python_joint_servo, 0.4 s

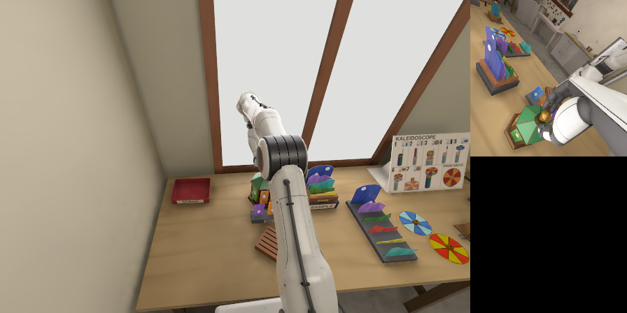R joints 0 50 54 -70 144 101, 650 -63 209, 0 1 -100, -93 -37 0, 40, tips 22 35 176, 34 97 178, 9 97 178, -14 58 93, -30 56 85. Torso joints 522. Base. Camera 27 146 819, 76 -9 -64, -12 -99 0
arm.servo_j([-0.004, 0.872, 0.936, -1.220, 2.512, 1.757])
arm.gripper.move(0.040)
arm.move_thumb(0.022, 0.035, 0.176)
arm.move_index(0.034, 0.097, 0.178)
arm.move_middle(0.009, 0.097, 0.178)
arm.move_ring(-0.014, 0.058, 0.093)
arm.move_little(-0.030, 0.056, 0.085)
torso.move(0.522)
base.move(0.000, 0.000, 0.000)

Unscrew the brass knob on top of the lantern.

arm.servo_j([-0.013, 0.853, 0.969, -1.202, 2.458, 1.765])
arm.gripper.move(0.017)
arm.move_thumb(0.022, 0.048, 0.176)
arm.move_index(0.034, 0.088, 0.177)
arm.move_middle(0.009, 0.083, 0.178)
arm.move_ring(-0.015, 0.057, 0.093)
